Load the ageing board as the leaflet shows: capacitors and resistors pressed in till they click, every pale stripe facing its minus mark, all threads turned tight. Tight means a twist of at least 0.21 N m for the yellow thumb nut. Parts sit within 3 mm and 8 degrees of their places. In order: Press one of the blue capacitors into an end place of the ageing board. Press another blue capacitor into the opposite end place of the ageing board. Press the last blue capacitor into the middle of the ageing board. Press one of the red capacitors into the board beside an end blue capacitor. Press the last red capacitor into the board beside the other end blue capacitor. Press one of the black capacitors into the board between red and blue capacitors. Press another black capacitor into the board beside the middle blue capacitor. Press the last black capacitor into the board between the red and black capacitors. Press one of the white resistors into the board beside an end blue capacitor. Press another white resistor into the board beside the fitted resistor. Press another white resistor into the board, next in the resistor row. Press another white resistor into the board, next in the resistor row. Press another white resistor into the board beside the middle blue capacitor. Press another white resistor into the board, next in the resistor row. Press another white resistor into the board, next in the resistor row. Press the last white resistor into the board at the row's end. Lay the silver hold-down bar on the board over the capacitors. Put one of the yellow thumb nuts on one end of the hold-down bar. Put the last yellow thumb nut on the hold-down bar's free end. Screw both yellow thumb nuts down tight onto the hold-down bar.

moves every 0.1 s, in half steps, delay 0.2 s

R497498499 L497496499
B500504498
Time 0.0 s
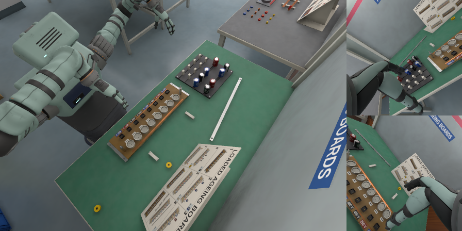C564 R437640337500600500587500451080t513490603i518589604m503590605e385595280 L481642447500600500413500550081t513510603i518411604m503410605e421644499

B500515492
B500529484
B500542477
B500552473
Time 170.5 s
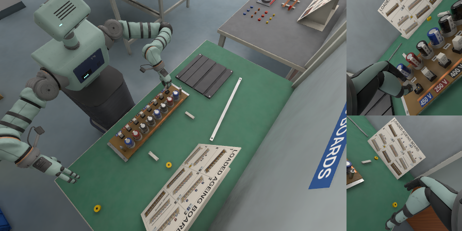C564 R399654272500600500584500446080t513490603i518589604m503590605e319653291 L483692393500600500423500564002t513472604i514452605m506463554e480665480

L498498501
L498506501499498498500
L498514501
L500514500499498498500
L500512500
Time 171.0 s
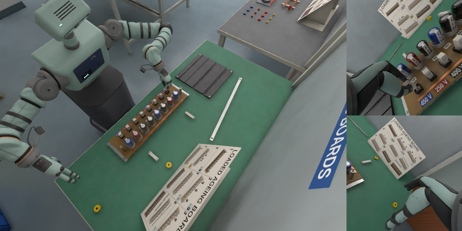C564 R399654272500600500584500446080t513490603i518589604m503590605e319653291 L483693393501600500423501564002t513472604i514452605m506463554e480665480

L498510501
L499508503
hold
L499502503
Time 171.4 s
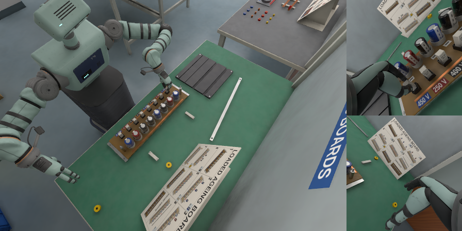C564 R399654272500600500584500446080t513490603i518589604m503590605e319653291 L483696393502600500422502563002t513471604i514452605m506463554e480668480

hold
hold
Lt503482493i503517492
L497504504t503478491i504522490
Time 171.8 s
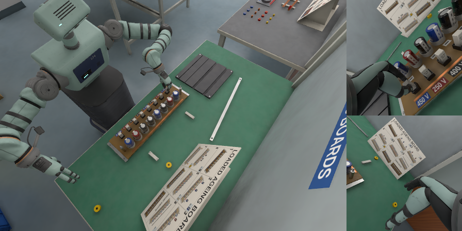C564 R398654272500600500584500446080t513490603i518589604m503590605e319653291 L483696393502600500423502563001t513471604i514452605m506463554e480668480

L497506504t503477490i504522489
L499510503
L499512503m500500499
L499514503
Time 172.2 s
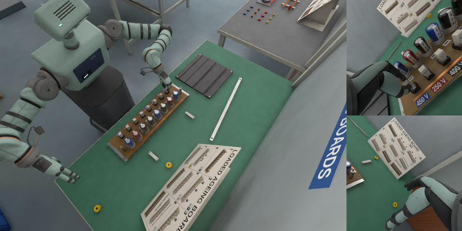C564 R398654272500600500584500446080t513490603i518589604m503590605e319653291 L483696393502600499422502563001t513471604i513452605m506463553e480668480

hold
hold
hold
hold
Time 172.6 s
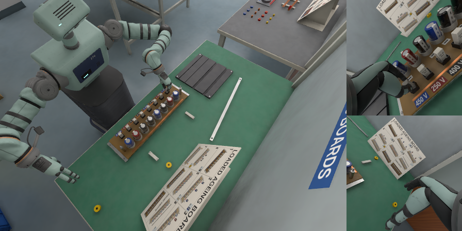C564 R398654272500600500584500446080t513490603i518589604m503590605e319653291 L483698393502600499422502563000t513470604i514452605m506463553e479669480

L499504503t502489496i502512495
L498500501t501500500i500501500
L498496501t500501500i500499500
L496490502t500501500i500498500
L499466503501500502500t500501500i500498500
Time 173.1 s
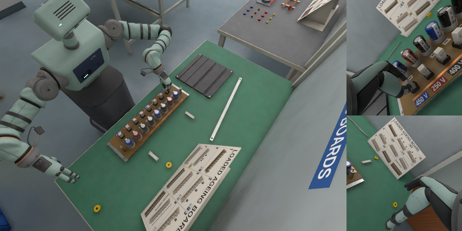C564 R399654272500600500584500446080t513490603i518589604m503590605e320653291 L483698393502600500422502563002t513471604i514452605m506463553e480669480

L508440503499500503500t500502500i500498500
L541422502499500503500t500507500i499494500m500500503
L575416503t500506500i499494500m500500505
L600426504i499495500m500500506e505480488
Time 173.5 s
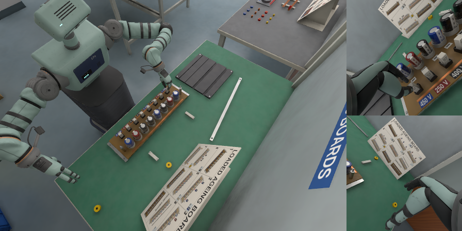C564 R399654272500600500584500446080t513490603i518589604m503590605e319653291 L484691393501600500422501563005t513473604i514449605m506463553e481664480

L609446504m500500503
L591478504m500500502
L562500503m499500502
L530506503
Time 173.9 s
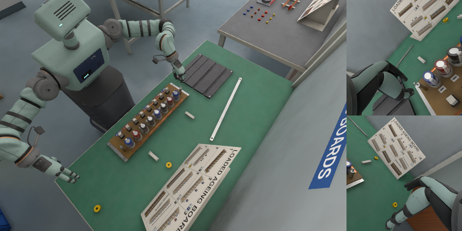C564 R399654272500600500584500446080t513490603i518589604m503590605e319653291 L504676393499600500423499563013t513479604i513443605m506463558e482658478

L508502503m500500502
Lm500500502
hold
hold
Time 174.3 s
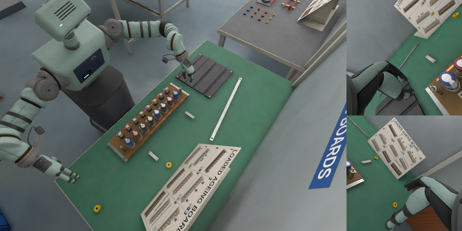C564 R399654272500600500584500446080t513490603i518589604m503590605e319653291 L513677393499600500423500563014t513479604i513442605m505463560e482660477

Ri499500500m500494500 Lm500500501
Ri498500500m500472495
Ri496500500m501453477
Ri496500500m501457464
Rm503476467
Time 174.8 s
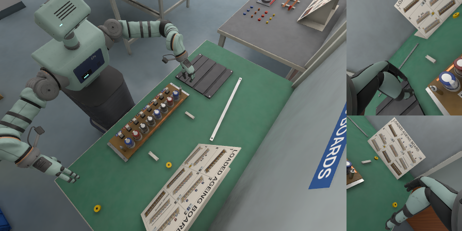C564 R399654272500600500584500446080t513490603i517589604m503580605e319653291 L513677393500600500422500563014t513479604i513442605m505463562e482660477

Rm502492481
Rm500498493
Rm500499495
Rm500500496 B501501499
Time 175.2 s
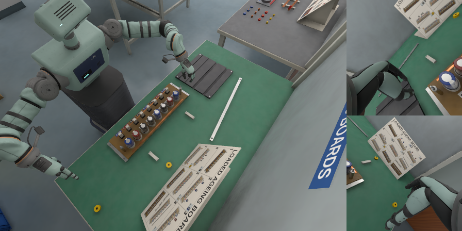C564 R399654272500600500584500446060t513489603i513588604m505537568e319653291 L513677393500600500422500563014t513479604i513442605m505463562e482660477

B508506491
B519515478
B529522467
B532523464
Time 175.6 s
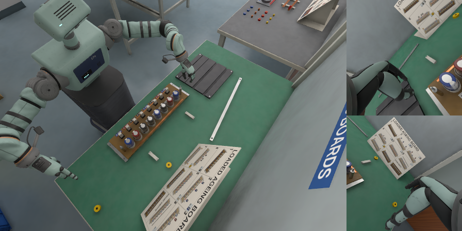C564 R398654272500600500583500445060t513489603i513588604m505537563e320653292 L513676391500600500423500564014t513479604i513442605m505463562e484660475

B525519471
B513510485
hold
hold
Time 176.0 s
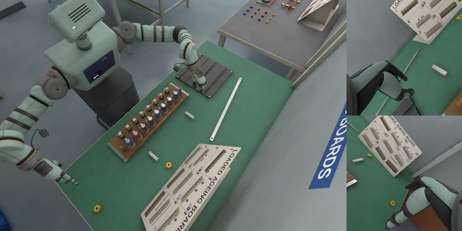C564 R401655268499600500578501437060t513489603i513588604m505537562e322653296 L527678376499600500430499571014t513479604i513442605m505463562e503660463

hold
hold
hold
hold
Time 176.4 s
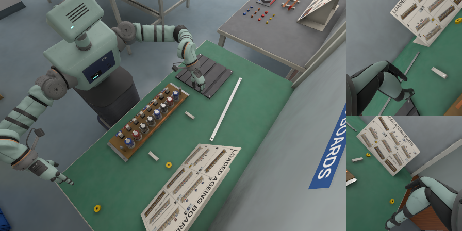C564 R397654269500600500577500436060t513489603i513588604m505537562e321653296 L524676376500600500430501572014t513479604i513442605m505463562e504659462

hold
hold
hold
hold
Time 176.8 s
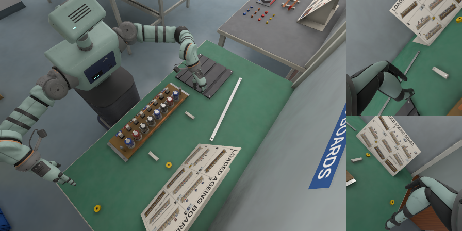C564 R399654268500600500577500436060t513489603i513588604m505537562e322653296 L526677375500600500430500572014t513479604i513442605m505463562e505660462

Lt500502501i500497501
Lt500510502i499488501
Lt500521501i500479500
Lt500527499i500475498
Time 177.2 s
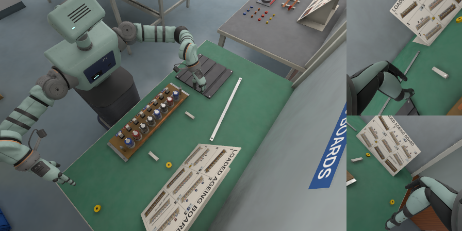C564 R398654268500600500577500436060t513489603i513588604m505537562e322653296 L526677375500600500430500572015t513480604i513442606m505463562e504660462

Lt500522497i500480497
Li500489498
hold
hold
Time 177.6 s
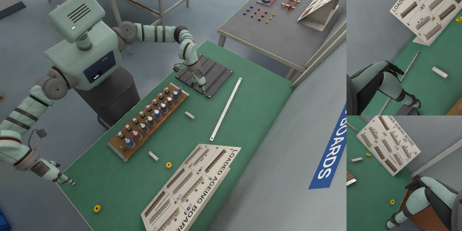C564 R398654268500600500577500436060t513489603i513588604m505537562e322653296 L526677376500600500430500572054t512506605i512415605m505463562e504660462

L521500499500498500500t500496501i500501500
L546506497500496500500t500491499i500506501
L572516494500490500500t500487495i500511496
L593526490499484498500t500486488i500511491
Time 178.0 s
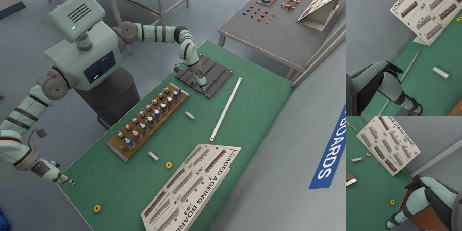C564 R398654268500600500577500436060t513489603i513588604m505537562e322653296 L527677375500600500430500571059t512509603i512412604m505463562e505660461

L607532488499476498500t500489488i500509488
L611536488501472497500t501489492i501508489
L607540488501474497500t502489496i501510494
L596544490498480497500i501510497
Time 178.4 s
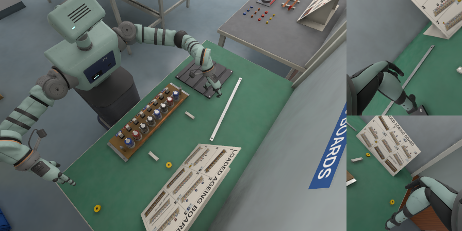C564 R398654268500600500577500436060t513489603i513588604m505537562e322653296 L547683373499600500422499562035t512492594i512427598m505463562e504662454

L569542496500486496500t500499500i500502500
L542536499500492496500t500495499i501507498m500500498
L519520500t500499500i500501500m500500501
Lt500496498i501506498m500500499
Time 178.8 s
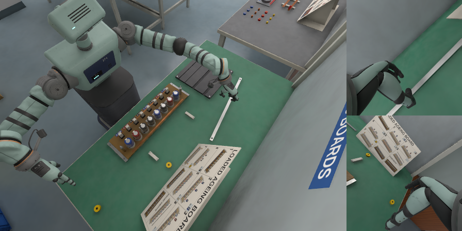C564 R398654268500600500577500436060t513489603i513588604m505537562e322653296 L567692370498600500413498550020t514483591i514437592m505463562e503662440

Lt500501500i500500501m500500501
Lt500499500i500503500
L499502503t500501501i500499501
L501530502i500499500
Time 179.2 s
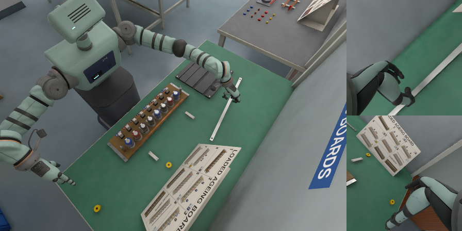C564 R398654268500600500577500436060t513489603i513588604m505537562e322653296 L570695370500600500413500549015t514480590i514442591m505463562e502663438

L502558499
L500562500
L499552503
L498536504
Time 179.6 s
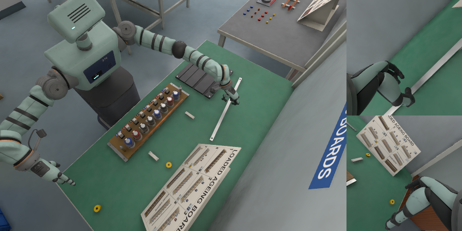C564 R398654268500600500577500436060t513489603i513588604m505537562e322653296 L571702369500600500413500549016t514481591i514441591m505463562e502666437

L497522502
L498512504
L498504504
hold
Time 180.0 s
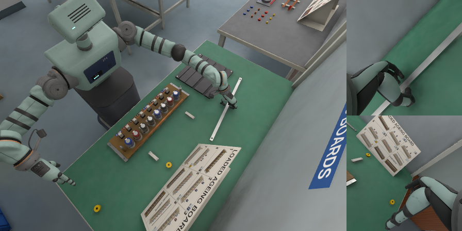C564 R398654268500600500577500436060t513489603i513588604m505537562e322653296 L571712369500600500413500549017t514481591i514440591m505463562e500670436

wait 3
L497496502
hold
hold
Rt500503501i500497501 Lt501497500i500502501
Rt500508501i500491501 Lt501495500i501505501
Rt500511501i500488501
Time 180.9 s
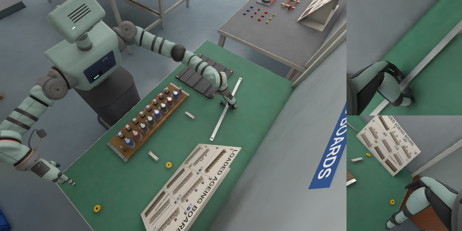C564 R398654268500600500577500436060t513489603i513588604m505537562e322653296 L571712369500600500413500549017t514481591i514440591m505463562e500670436

Rt500512501i500490500 Li500505500
Rt500510500 L497498502t500498500i500506500
Rt500504500i500500499
Rt500504500i500498500 Lt500498500i501505500
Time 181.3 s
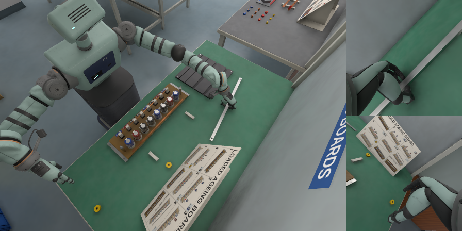C564 R398654268500600500577500436043t513500605i513575606m505537562e322653296 L571712369500600500413500549010t515477591i515445592m505463562e500670436

Rt500503500i500496500 Lt500497500i500500499
Rt500513499i500486499m500500498 Lt500498498i501504498
Rt500499500i499500500m500499500 Lt501491495i502510494m500500498
Rt500498500i500503500m500500501 Lt502485492i503516491m500500497
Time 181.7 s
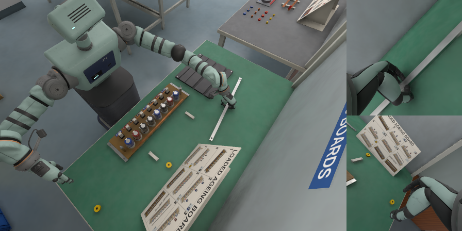C564 R398654268500600500577500436035t513506605i513572606m505537562e322653296 L571712369500600500413500549006t514475591i515449592m505463562e500670436

Ri500506500m500500501 Lt502484492i503516490
Lt502483491i503517489m500500497
Lt502482491
R502496506 L498492504m500500497
